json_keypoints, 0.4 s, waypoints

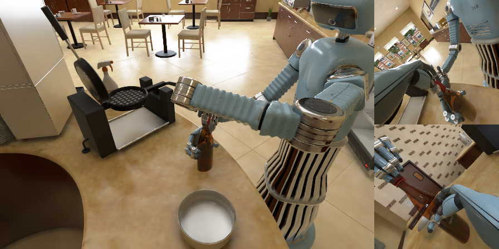R 473 199 115, -63 78 0, 78 63 0, 69, tips 16 45 128, 25 130 127, 6 131 128, -11 132 123, -27 130 107. L 479 204 267, 0 0 -100, 15 99 0, 25, tips 16 -71 128, 25 -112 127, 7 -112 127, -11 -108 122, -27 -111 106. Camera 438 828 704, 14 -79 -60, -99 -15 -3
{"right": {"points": [548.5, 105.9, 115.1, 438.5, 171.4, 115.0, 507.9, 227.3, 115.1], "thumb": [16.1, 45.0, 128.0], "index": [24.6, 130.3, 127.3], "middle": [6.2, 130.8, 127.7], "ring": [-11.5, 132.0, 122.8], "little": [-27.4, 130.3, 106.9]}, "left": {"points": [478.7, 204.2, 386.6, 482.3, 226.2, 266.6, 475.6, 181.7, 266.7], "thumb": [16.2, -70.9, 127.7], "index": [25.1, -112.4, 127.4], "middle": [6.6, -112.5, 127.4], "ring": [-11.1, -107.5, 122.5], "little": [-27.3, -110.7, 106.4]}}

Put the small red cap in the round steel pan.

{"right": {"points": [548.7, 105.6, 114.7, 444.8, 176.0, 114.9, 502.1, 222.1, 114.9], "thumb": [15.5, 62.5, 127.8], "index": [23.9, 113.7, 127.3], "middle": [6.2, 121.8, 127.3], "ring": [-11.2, 127.9, 123.1], "little": [-27.7, 128.6, 107.1]}, "left": {"points": [479.2, 202.5, 387.1, 476.1, 217.5, 267.2, 481.7, 189.0, 267.0], "thumb": [17.1, -85.9, 123.4], "index": [24.0, -101.1, 125.7], "middle": [6.6, -106.3, 125.6], "ring": [-11.1, -107.9, 122.4], "little": [-27.2, -110.1, 106.3]}}
